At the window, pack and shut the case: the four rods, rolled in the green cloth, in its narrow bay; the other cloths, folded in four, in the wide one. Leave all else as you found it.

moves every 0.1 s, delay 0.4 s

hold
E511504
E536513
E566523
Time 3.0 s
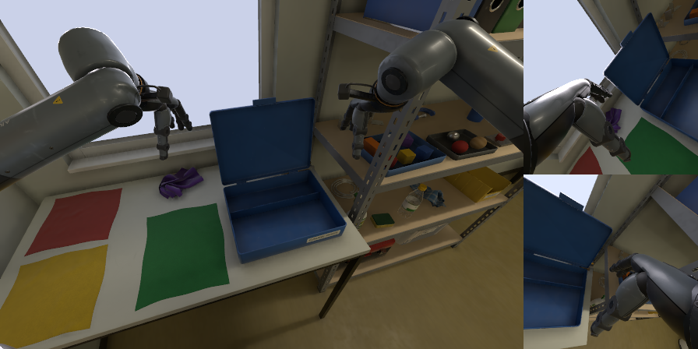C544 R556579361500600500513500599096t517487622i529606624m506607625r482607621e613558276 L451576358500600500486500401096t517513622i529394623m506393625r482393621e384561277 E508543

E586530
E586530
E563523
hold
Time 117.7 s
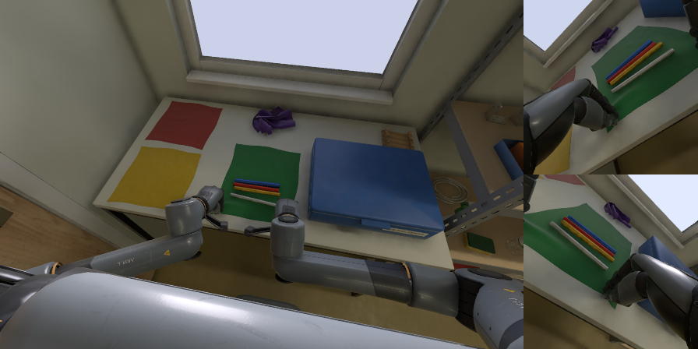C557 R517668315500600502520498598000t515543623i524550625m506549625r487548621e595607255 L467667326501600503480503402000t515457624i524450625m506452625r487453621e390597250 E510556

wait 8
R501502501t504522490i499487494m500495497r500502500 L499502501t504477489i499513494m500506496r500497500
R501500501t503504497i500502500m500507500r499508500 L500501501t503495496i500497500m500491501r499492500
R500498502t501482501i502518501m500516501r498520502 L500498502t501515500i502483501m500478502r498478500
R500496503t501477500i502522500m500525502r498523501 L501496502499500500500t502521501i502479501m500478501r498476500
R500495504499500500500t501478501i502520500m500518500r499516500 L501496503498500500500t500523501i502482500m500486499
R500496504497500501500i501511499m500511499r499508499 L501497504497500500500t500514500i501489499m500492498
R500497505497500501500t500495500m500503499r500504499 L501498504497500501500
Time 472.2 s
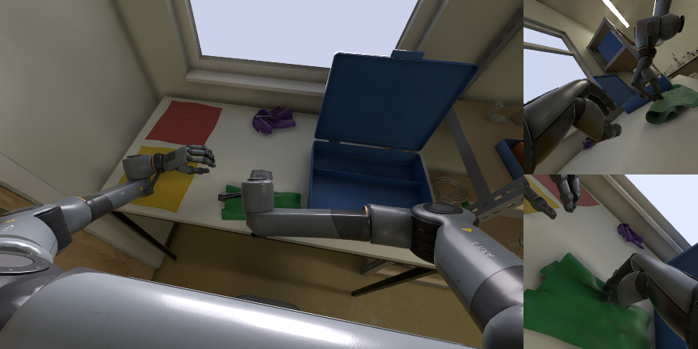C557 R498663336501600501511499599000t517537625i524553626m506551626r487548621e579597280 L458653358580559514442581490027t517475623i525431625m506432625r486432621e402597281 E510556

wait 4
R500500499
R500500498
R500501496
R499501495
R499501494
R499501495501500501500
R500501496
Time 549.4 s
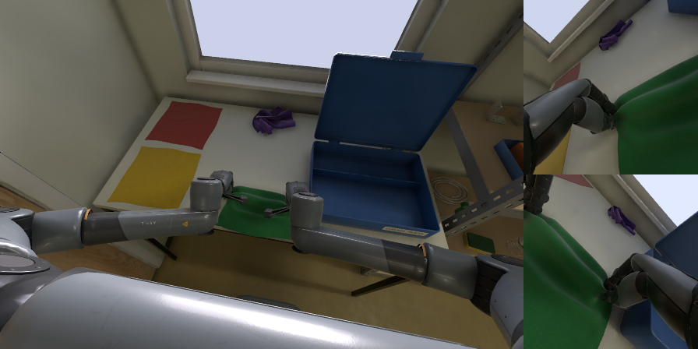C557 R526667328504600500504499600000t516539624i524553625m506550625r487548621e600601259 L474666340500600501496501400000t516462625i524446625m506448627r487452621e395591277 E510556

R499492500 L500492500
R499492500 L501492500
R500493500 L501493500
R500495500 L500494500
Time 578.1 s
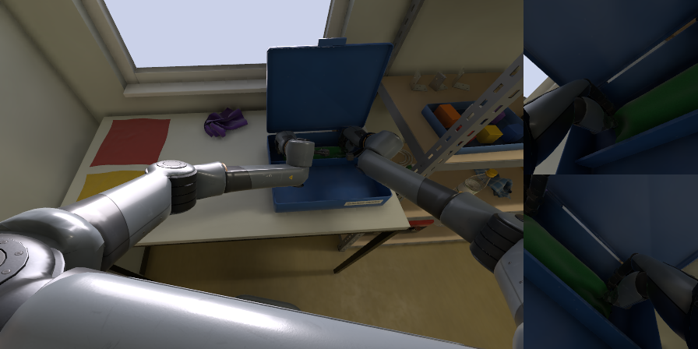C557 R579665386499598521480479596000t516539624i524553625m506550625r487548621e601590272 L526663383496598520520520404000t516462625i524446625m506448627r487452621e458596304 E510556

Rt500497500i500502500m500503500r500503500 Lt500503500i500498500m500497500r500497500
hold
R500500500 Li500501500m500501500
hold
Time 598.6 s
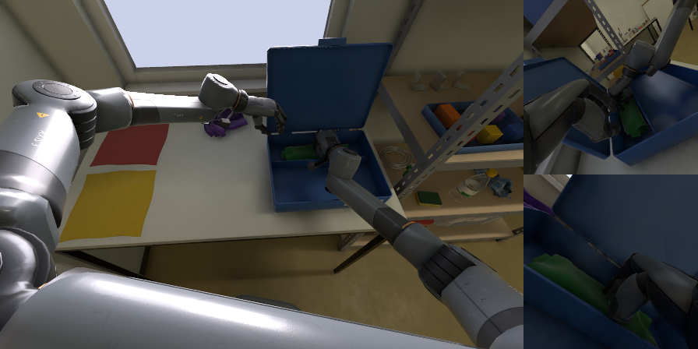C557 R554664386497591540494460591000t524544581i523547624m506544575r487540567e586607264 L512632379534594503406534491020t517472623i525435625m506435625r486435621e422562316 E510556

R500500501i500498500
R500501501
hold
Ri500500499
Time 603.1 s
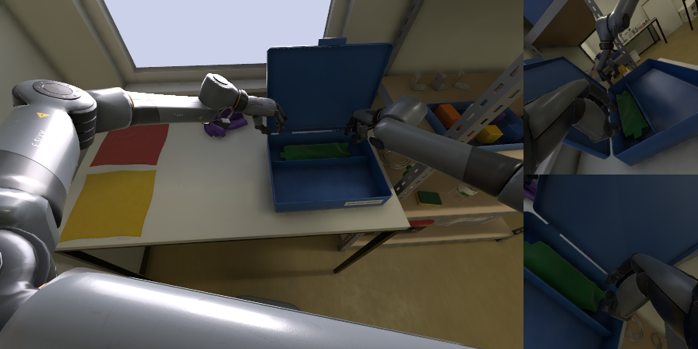C557 R579642379499600504483496599024t520527617i526581629m506556608r487543596e613569272 L512632379534594503406534491020t517472623i525435625m506435625r486435621e422562316 E510556

hold
hold
hold
R500501500t500504501i500496501m500496500r500497500 L501500499500497501500t500505500i500495500m500495500r500495500
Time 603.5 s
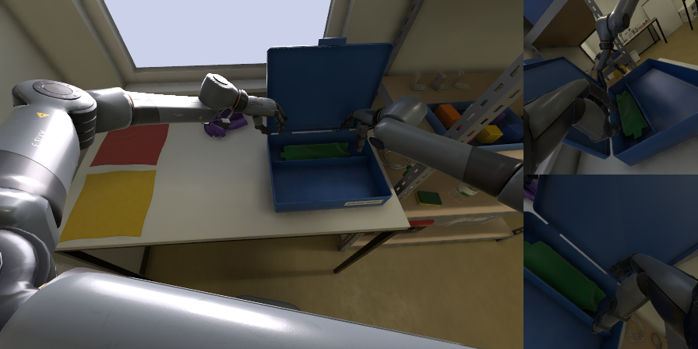C557 R579642379499600504483496599096t517490623i529604624m506603625r483600622e613569271 L512632379534594503406534491020t517472623i525435625m506435625r486435621e422562316 E510556

R500501501500499500500t500509502i499491501m500490500r501491500 L502500499500494501500t500509500i501491500m500491500r499491500
R500502502t500511502i499489501m500489500r501489499 L504500499500491502500
R500502504500498499500t500512501i499491499m500489500r501490499 L506501498499488502500
R500504504t500512500i499493499m500489500r501489500 L507502498499485503500
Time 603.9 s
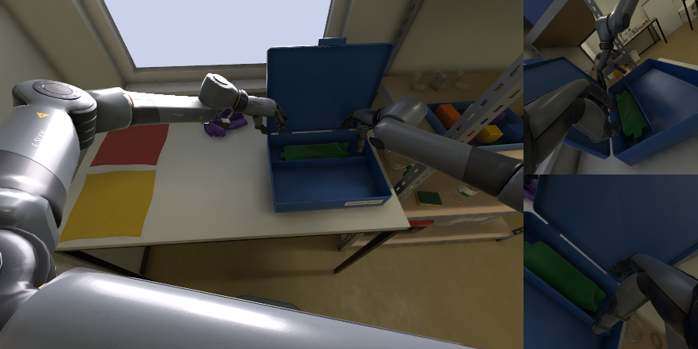C557 R579642379499600504483496599096t517487622i529604624m506607625r482606622e613569271 L512632379533594503406534490020t517472623i525435625m506435625r486435621e422562315 E510556

R500504504t500510500i499491500m500488500r501488500 L507503498499483503500
R500504503500499500500t500510500i499489500m500488500r501488500 L508503497499482503500
R500504503t500510500i499489500m500488500r501488500 L508503498499482503500
R501505503t500509500i499490500m500489500r501490500 L507503499499482503500
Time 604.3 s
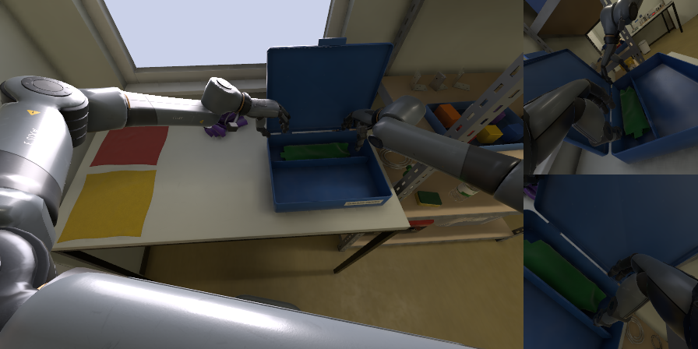C557 R579643380499600503482497598079t517498624i528592625m506596625r483595621e612570273 L514632378530595507408531478037t517480623i526426625m506426625r485426621e420560315 E510556

R501505503t500509500i500495500m500495500r500495500 L507503499499483503500
R500505503t500500499r500497500 L507504499499483503500
R499505503t500508499i499493499m500496499 L507504499498482503500
R500506502500499500500t499502500i500499500m500498500 L506504500498482503500
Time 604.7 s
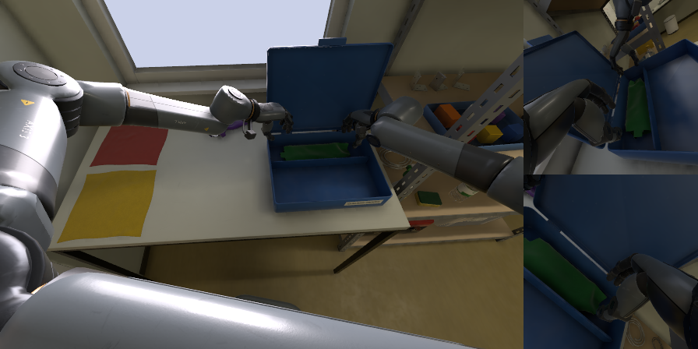C557 R579645381500600503480497598050t517513624i526579625m506579625r485579621e611570274 L517634378523597512417526451038t517481623i526426625m506426625r485426621e421555316 E510556

R500506501t500506499i500496499m500498499r500499500 L506504500498482502500
R500505501t500499500i500503500m500501500 L506505500498482502500e522489505
R500506501t500499500i500502500e498501502 L506505500498482502500e524491506
R500506501 L506504501498482502500e523493504
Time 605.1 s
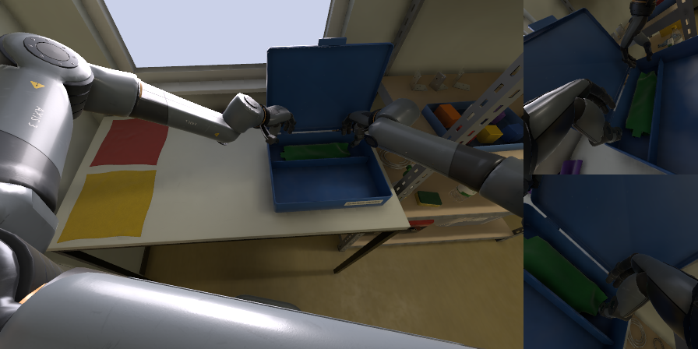C557 R579648383500600503480497598037t517519623i526572625m506574624r485575621e609572275 L520636378515598515432521430038t517481623i526426625m506426625r485426621e427548319 E510556

R500505501 L506503501498482501500e521496503
R500506500 L505505501497482501500
R500505500 L505505502497482501500
R500506501 L505505503498482501500
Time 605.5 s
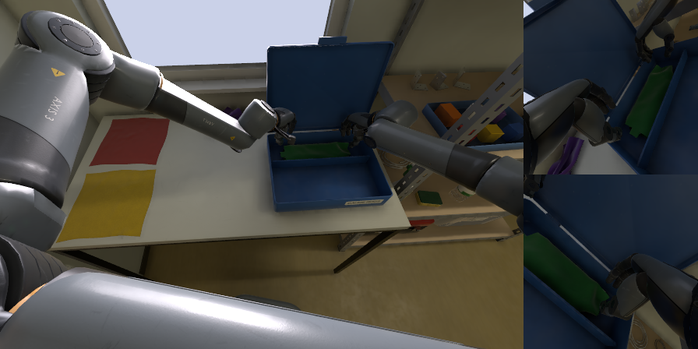C557 R579650383500600503479497598037t517520623i526574625m506574624r485574621e608573276 L522638378508599514453517413038t517481623i526426625m506426625r485426621e436544321 E510556

R500506501 L504506502498483501500
R500506500 L504507502497483501500e521506501
R500506500 L504508503497482501500e524507500
R499506500 L504511504497482500500
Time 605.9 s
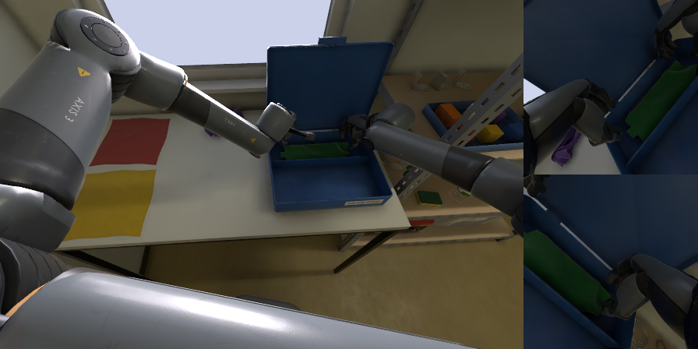C557 R579652383500600503479497598037t517520623i526574625m506574624r485574621e607573277 L524640379504599512478512403038t517481623i526426625m506426625r485426621e446543322 E510556

R500507500 L503516503497484500500
R500505501 L502519504498488500500
R500506500 L500522503499494500500
R500505499 L499522503499497500500
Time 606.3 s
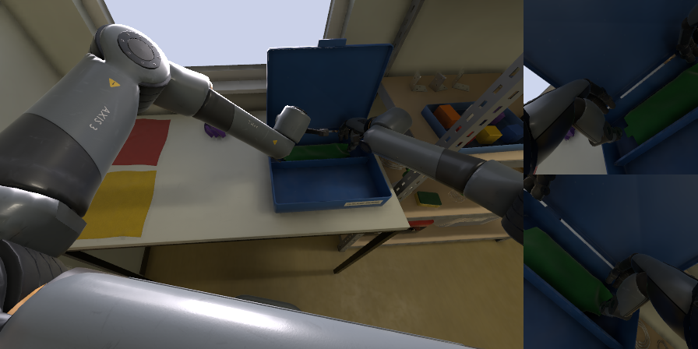C557 R579656384499600503479497598038t517520623i526574625m506574624r485574621e605575278 L525644380500600507504507400038t517481623i526426625m506426625r485426621e455547322 E510556

R500504499 L499519502
R500503500 L500514501e508509498
R500502500 L500509501500500500500
R499501500 L500503501
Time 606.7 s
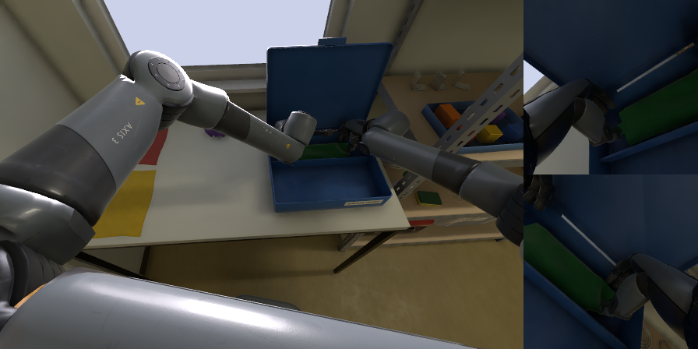C557 R579658384499600503479497598038t517520623i526574625m506574624r485574621e604576278 L526653381499600504519504402038t517481623i526426625m506426625r485426621e461555321 E510556

L500502500
hold
hold
R500500500
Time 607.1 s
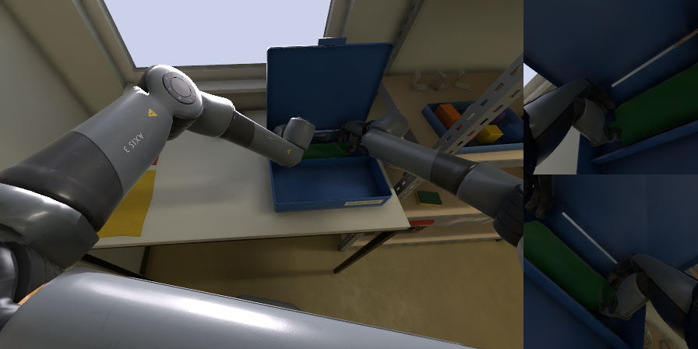C557 R579659384500600503479497598038t517520623i526574625m506574624r485574621e604577278 L526658382499600503520503402038t517481623i526426625m506426625r485426621e464560320 E510556

R501502500 L500501500
R501504500 L499504500
R501505500 L499505499
R502505500501501500500 L500505500
R502504500 L500505500
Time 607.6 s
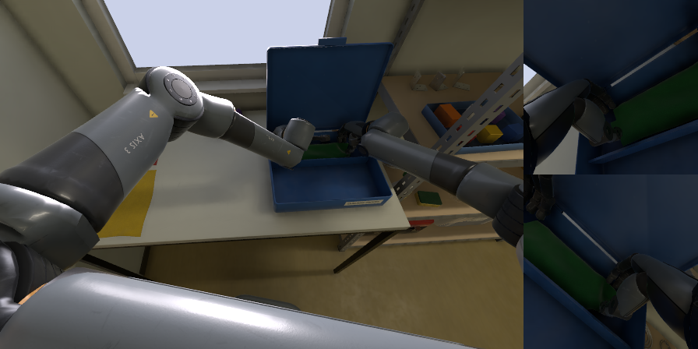C557 R579659384499600503479497598038t517520623i526574625m506574624r485574621e604577278 L526658382499600503520503402038t517481623i526426625m506426625r485426621e464560320 E510556

R501505500 L500505500
R500506501 L500506501
R500500501 L500500501
Lm500499500
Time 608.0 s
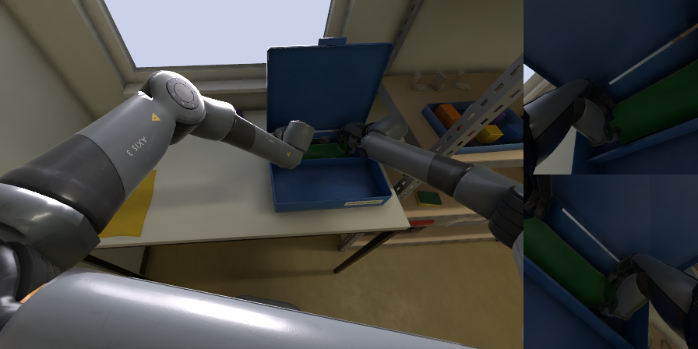C557 R580661384499600504480496598037t517520623i526574625m506574624r485574621e603578278 L526660382499600504520504402038t517481623i526426625m506427625r485426621e465562319 E510556

hold
hold
hold
hold
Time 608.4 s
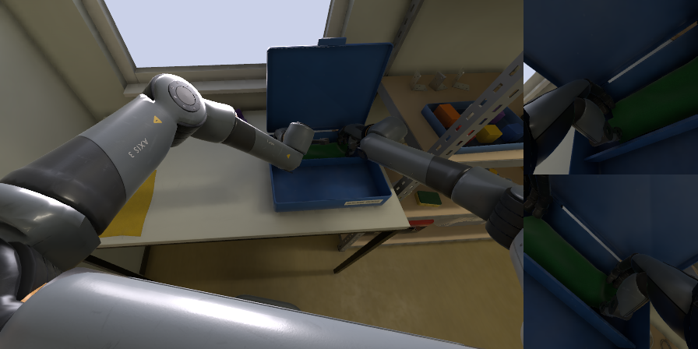C557 R580662384499600504480496598037t517520623i526574625m506574624r485574621e603579278 L526661382499600504520504402038t517481623i526426625m506426625r485426621e465563319 E510556

Rt500503500i500497500m500498500r500497500 Lt500498500i500502500m500502500r500503500
R500500499t500504500i500498500m500499500 L499501500t500497500m500501500
R500500499499500500500t501511498i500494499m500497499 L499501499t501489498i500506499m500503499
R500500498t501518496i499490498m500495499 L500501498t502480496i499511498m500506499
R499500498t500498500i500499500m500499500 L500501497t502479495i499512497m500507498
R500501498i500503501 L500501497t501487497i499508498
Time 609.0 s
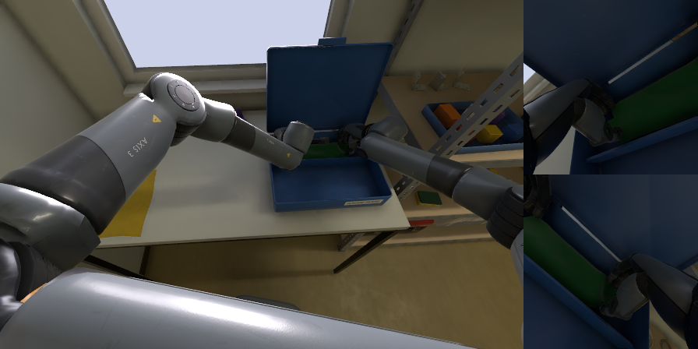C557 R580662384499600504480496598037t517520623i526574625m506574624r485574621e603579278 L526661382499600504520504402038t517481623i526426625m506426625r485426621e465562319 E510556

R500502498 L500502498t498514503i501492502m500497501
R500503499 L500503499i501490503
R500504500 L500504499
R500504500 L500504500
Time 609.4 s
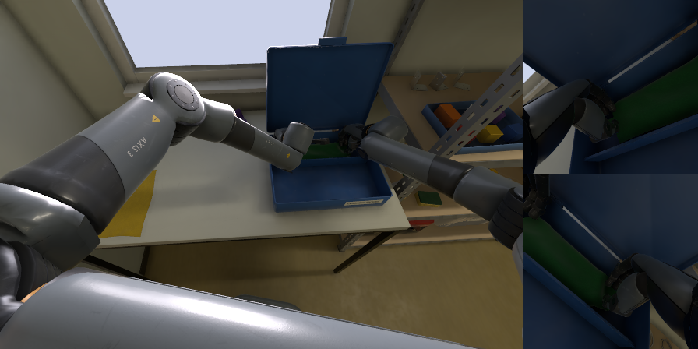C557 R580662383499600503480497598017t518533621i525565624m506569624r485571621e603579277 L526661381499600503520504402012t518463620i525437623m506432624r485429621e465562319 E510556

R500504500 L500504500
R500503500 L500504500
R499503500 L500504499
R499503500 L500503499
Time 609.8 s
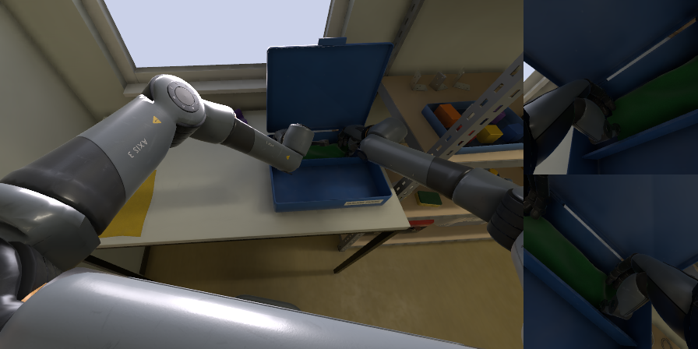C557 R580663383499600503480497598031t517523623i526571625m506571624r485571621e603579278 L526662381499600503520504402027t517473623i526430625m506430624r485429621e465563319 E510556

R500503499 L500503500
R500502499
R500502499t500499501 L500501500
hold
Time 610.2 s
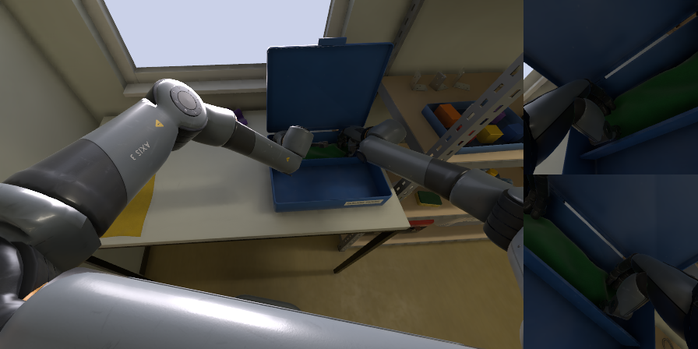C557 R580665383499600503480497598032t517523623i526571625m506571624r485571621e602580278 L526664381499600503520503402031t516477623i526429625m506429624r485429621e465565319 E510556

hold
R500501500500500501500 Li500499500
hold
L500500500
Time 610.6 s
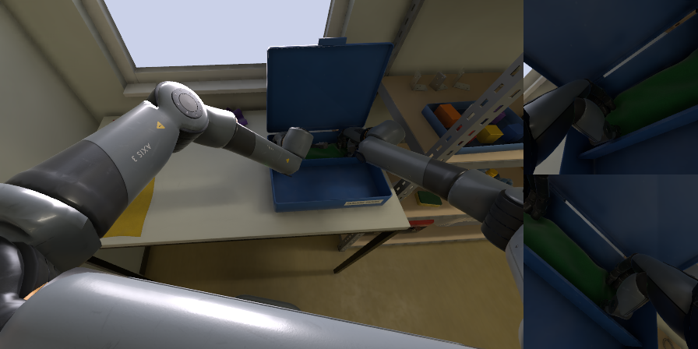C557 R580665383499600503480497598031t517523623i526571625m506571624r485571621e602580278 L526665381499600503520503402031t516477623i526429625m506429624r485429621e465565318 E510556

Rt500498500
R501501500 L500501500
R501502500 L500503500
L500503500
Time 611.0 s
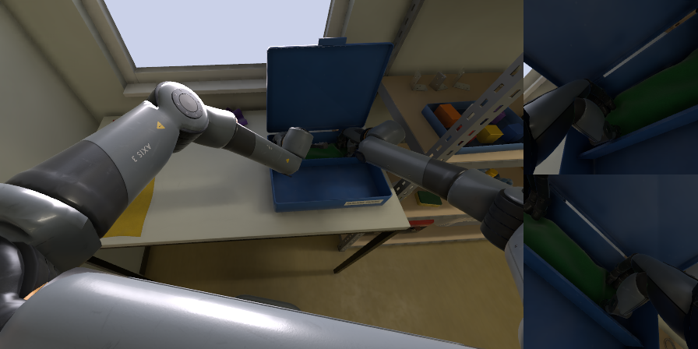C557 R580666383499600503480497598031t517523624i526571625m506571624r485571621e601580278 L526665381499600503520503402031t516477623i526429625m506429624r485429621e465565318 E510556

R500502499t499498500 L500503500t501501501
R500502499 L500503499
R500503500
Rt500497500
hold
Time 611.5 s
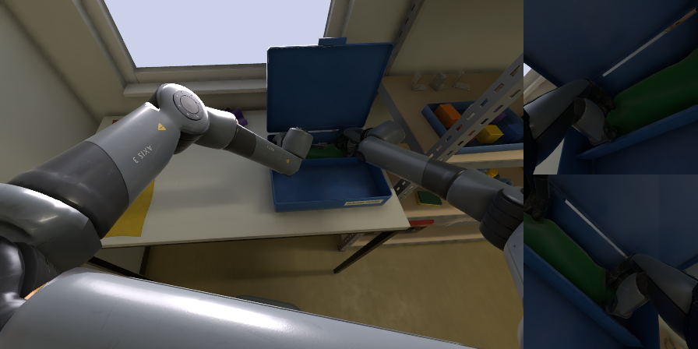C557 R580666383499600503480497598031t517523624i526571625m506571624r485571621e601581278 L526666381499600503520503402031t516477623i526429625m506429624r485429621e466566318 E510556

hold
Lt501502500
R500503500t500497500
R500503501
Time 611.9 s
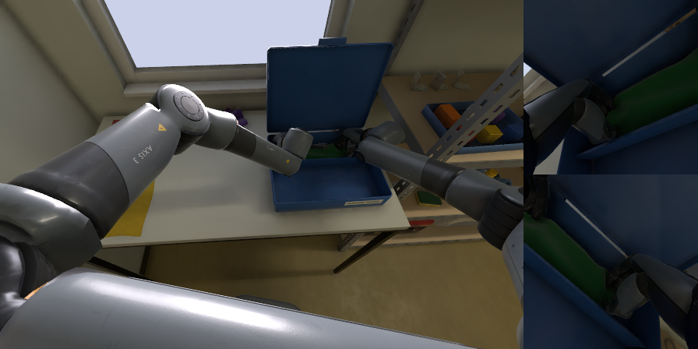C557 R580666383499600503480497598031t516523624i526571625m506571624r485571621e601581279 L526666381499600503520504402031t517477624i526429625m506429624r485429621e466566318 E510556

L500503500
R500502501t500497500
R500503501 Lt501502501
Rm500500501 L500504499
hold
R501503500t501498500
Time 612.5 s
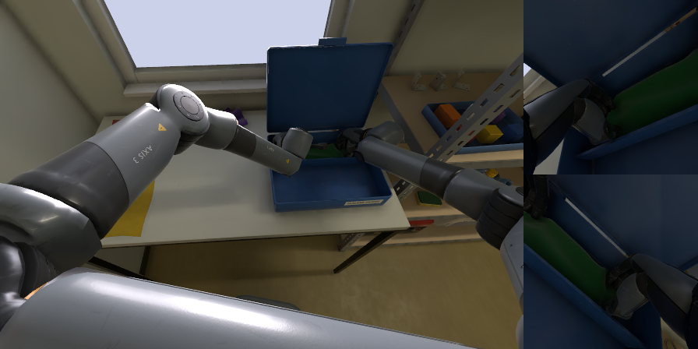C557 R580667384499600503480497598032t516522623i526571625m506571624r485571621e600581279 L526666381499600503520503402032t517477623i526429625m506429624r485429621e466566318 E510556

hold
hold
Rt500500501i500497500m500497500r500498500 Lt501499500i500502500m500502500r500502500
R500503500t500504501i499494500m500494500r500495500 L500503499t500495500i500505500m500505500r500505500
hold
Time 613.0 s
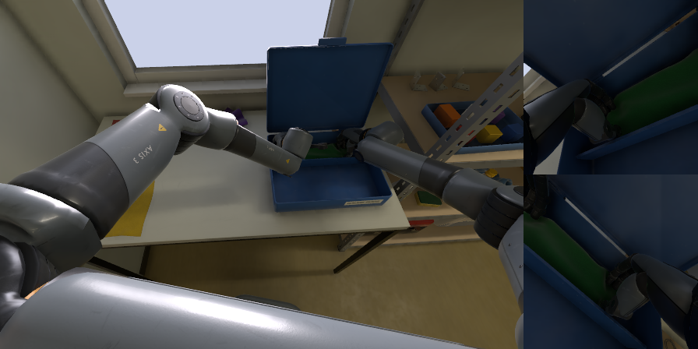C557 R580667384499600503480497598032t517522623i526571625m506571625r485571621e600581280 L526666381500600503520503402032t517477624i526429625m506429624r485429621e466566318 E510556

Rt500506500i499494500m500494500r500495500 Lt500495500i500505500m500505500r500505500
Rt500507500i499494500m500494500r500495500 L500504501t500495500i500505500m500505500r500505500
R500504501i499494500m500494500r500495500 Lt500495500i500505500m500505500r500505500
Rt500507499i499494499m500494499r500495500 Lt501494500i499506500m500505500r500505500
Rt500507499i499493499m500494499r500495500 Lt501494500i499506500m500505500r500505500
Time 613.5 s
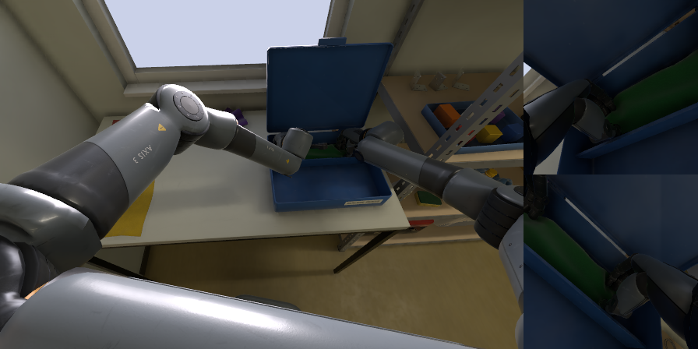C557 R580667384499600503480497598026t517524624i525566625m506566625r486567621e600581280 L526666381500600503520503402025t517474624i525433625m506433624r486432621e466566319 E510556

Rt500507499m500494499r500495500 Lt501493500i499506500m500505500r500505500
Rt500502500i500495500m500495500r500495500 Lt500493499i499507499m500505500r500505500
Ri499495500m500495500r500495500 Lt500497499i499507499m500505500r500505500
Ri499494500m500494500r500495500 L499504501i499507500m500506500r500505500
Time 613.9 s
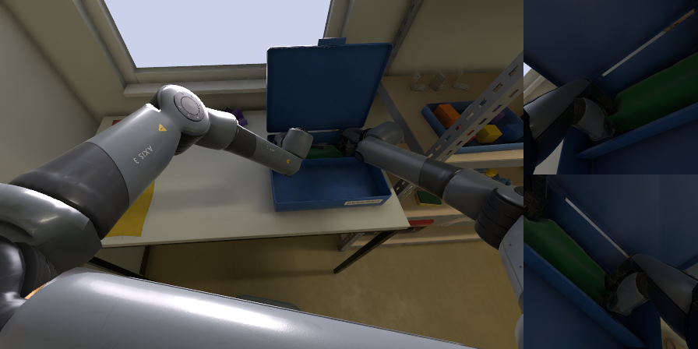C556 R580667384499600503480497598014t517529624i525560625m506559625r486562621e600581280 L526666381500600503520503402016t516471624i525438625m506439625r486438621e466567319 E510556

Ri499493499m500494499r500495500 Li499506499m500506499r500506500
Ri499493498m500493499r500495500 Li499507498m500506499r501506500
R500503500t501514497i499493498m500496498r500495500 Lm500506499r500505500
Rt502524493i499489496m500495497 Lt501488497i499506498m500502499
